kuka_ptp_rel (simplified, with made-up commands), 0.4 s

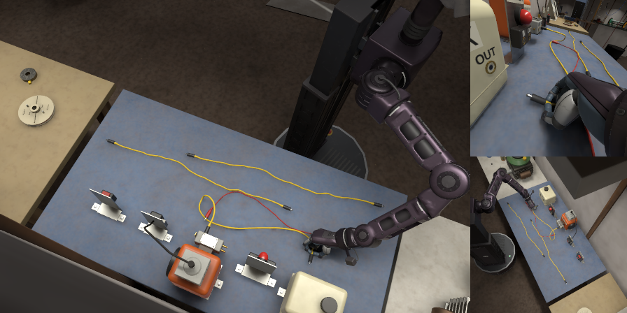R joints 94 15 132 100 14 18 -42, 229 -554 -1, 6 -47 -88, -99 -15 1, 0, tips 12 30 91, 16 44 92, 6 38 54, -9 36 48, -18 35 44. Torso joints 637. Base. Camera 180 -891 1197, -27 32 -91, 74 68 2

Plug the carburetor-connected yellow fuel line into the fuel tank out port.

PTP_REL {A1 0.00, A2 -0.10, A3 0.02, A4 0.04, A5 0.02, A6 0.02, A7 0.05}
GRIP(7.5)
SET_thumb({thumb_x 1.0, thumb_y -9.6, thumb_z 1.6})
SET_index({index_x -2.0, index_y 13.7, index_z 2.2})
SET_middle({middle_x 0.5, middle_y -0.7, middle_z 5.7})
SET_ring({ring_x 0.1, ring_y -1.0, ring_z 6.2})
SET_little({little_x 0.0, little_y -1.0, little_z 3.2})
